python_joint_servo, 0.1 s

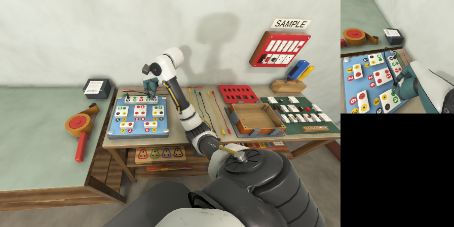R joints 36 25 112 41 -109 16, 515 -281 141, -16 19 -97, 98 13 -13, 0, tips 15 35 124, 16 54 126, 7 45 64, -10 42 57, -22 41 52. Torso joints 284. Base. Head -38 46. Camera 95 -54 578, 48 -42 -77, -61 -79 5
arm.servo_j([0.625, 0.435, 1.958, 0.710, -1.911, 0.272])
arm.gripper.move(0.000)
arm.move_thumb(0.015, 0.035, 0.124)
arm.move_index(0.016, 0.054, 0.126)
arm.move_middle(0.007, 0.045, 0.064)
arm.move_ring(-0.010, 0.042, 0.057)
arm.move_little(-0.022, 0.041, 0.052)
torso.move(0.284)
base.move(0.000, 0.000, 0.000)
head.move(-0.662, 0.806)

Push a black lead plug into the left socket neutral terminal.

arm.servo_j([0.718, 0.379, 1.819, 0.885, -1.897, 0.183])
arm.gripper.move(0.001)
arm.move_thumb(0.018, 0.060, 0.113)
arm.move_index(0.021, 0.029, 0.113)
arm.move_middle(0.007, 0.045, 0.063)
arm.move_ring(-0.011, 0.042, 0.056)
arm.move_little(-0.021, 0.041, 0.052)
